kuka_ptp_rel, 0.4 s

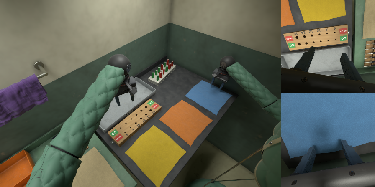R joints -11 19 21 112 23 -107 79, 491 -550 47, 0 0 -100, 100 -1 0, 60. L joints 62 44 -70 114 71 -98 44, 691 154 305, -1 0 -100, 36 93 0, 60. Torso joints 898. Base. Camera 291 411 854, 51 -45 -73, -70 -71 -4

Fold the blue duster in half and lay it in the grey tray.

L: PTP_REL {A1 -0.52, A2 -6.78, A3 -4.07, A4 -0.09, A5 -3.21, A6 0.90, A7 -2.90}
